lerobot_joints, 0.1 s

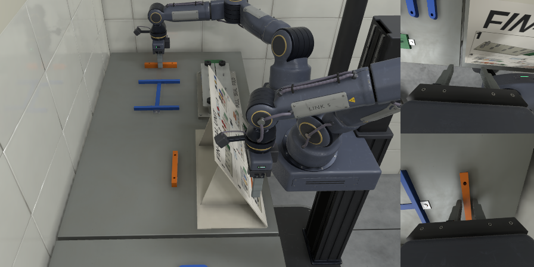R joints 61 73 76 59 -89 86 -3, 531 -517 881, 0 0 -100, -1 -100 0, 25. L joints -48 -22 -55 132 -42 66 14, 252 326 1044, 0 0 -100, 0 -100 0, 65. Torso joints 581. Base. Camera 405 976 1759, -2 -76 -65, -100 3 0
{"right_j1.pos": 60.6, "right_j2.pos": 73.3, "right_j3.pos": 76.4, "right_j4.pos": 58.9, "right_j5.pos": -88.9, "right_j6.pos": 86.0, "right_j7.pos": -2.6, "right_grip.pos": 23, "left_j1.pos": -47.8, "left_j2.pos": -22.1, "left_j3.pos": -54.9, "left_j4.pos": 132.0, "left_j5.pos": -42.1, "left_j6.pos": 66.0, "left_j7.pos": 14.2, "left_grip.pos": 59, "t1.pos": 581.0, "forward.pos": 0.0, "left.pos": 0.0, "turn_left.pos": 0.0}

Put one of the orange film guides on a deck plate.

{"right_j1.pos": 60.7, "right_j2.pos": 73.7, "right_j3.pos": 76.8, "right_j4.pos": 58.9, "right_j5.pos": -89.3, "right_j6.pos": 86.1, "right_j7.pos": -2.6, "right_grip.pos": 0, "left_j1.pos": -47.8, "left_j2.pos": -22.1, "left_j3.pos": -54.8, "left_j4.pos": 131.9, "left_j5.pos": -42.1, "left_j6.pos": 66.2, "left_j7.pos": 14.2, "left_grip.pos": 59, "t1.pos": 580.5, "forward.pos": -0.1, "left.pos": -0.1, "turn_left.pos": 0.0}
